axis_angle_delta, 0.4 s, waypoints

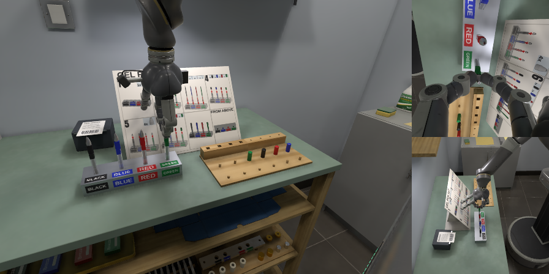R 649 -42 146, 9 -1 -100, 97 -22 9, 4, tips 0 -18 176, 30 125 157, 0 10 177, -30 125 157. Camera 169 194 389, 69 -56 -46, -62 -79 3

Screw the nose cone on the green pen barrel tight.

position: 0.0 -0.2 0.0; rotation: 0.00 0.00 -1.00 48.9; gripper: 0.0; thumb: 0.0 1.4 -0.5; index: 0.0 -0.1 0.1; middle: 0.0 -1.7 -0.8; ring: 0.0 0.1 0.1
